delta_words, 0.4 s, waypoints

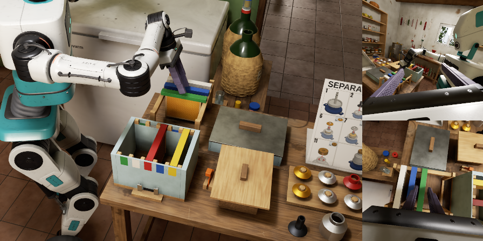R 37 869 1178, 35 93 -9, -25 0 -97, 32. L -184 607 1505, 13 7 -99, -90 -40 -15, 128. Base. Camera 1822, 2 66 75, 100 -3 0

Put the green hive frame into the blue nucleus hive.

R down 33 away 1 tipaway 0 L right 0 B500500500
